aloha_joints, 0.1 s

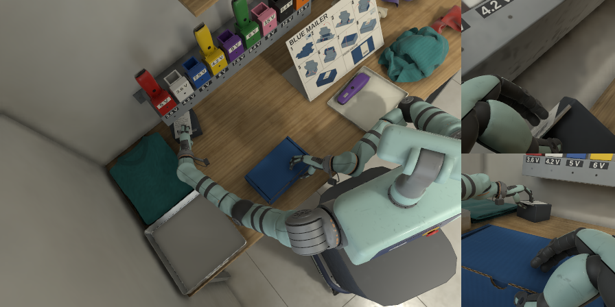R joints 54 22 -88 121 8 -72 137, 290 148 82, -4 69 -72, 93 29 23, 35, tips 14 21 103, 18 66 105, 4 72 104. L joints 35 31 25 49 107 -50 -70, 652 469 77, 68 -18 -71, -68 18 -71, 26, tips 13 -21 105, 18 -58 106, 4 -60 105. Torso joints 258. Base. Camera -16 309 1268, 39 3 -92, -39 -90 -19
[0.606, 0.545, 0.445, 0.856, 1.872, -0.875, -1.228, 0.32, 0.013, -0.021, 0.105, 0.018, -0.058, 0.106, 0.004, -0.060, 0.105, 0.948, 0.388, -1.530, 2.119, 0.137, -1.251, 2.391, 0.44, 0.014, 0.021, 0.103, 0.018, 0.066, 0.105, 0.004, 0.072, 0.104, 0.258, 0.000, 0.000, 0.000]

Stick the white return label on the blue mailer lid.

[0.606, 0.544, 0.444, 0.856, 1.871, -0.874, -1.228, 0.24, 0.013, -0.026, 0.104, 0.018, -0.054, 0.104, 0.004, -0.058, 0.105, 0.948, 0.387, -1.530, 2.116, 0.138, -1.250, 2.390, 0.42, 0.014, 0.022, 0.103, 0.018, 0.066, 0.105, 0.003, 0.070, 0.104, 0.258, 0.000, 0.000, -0.001]
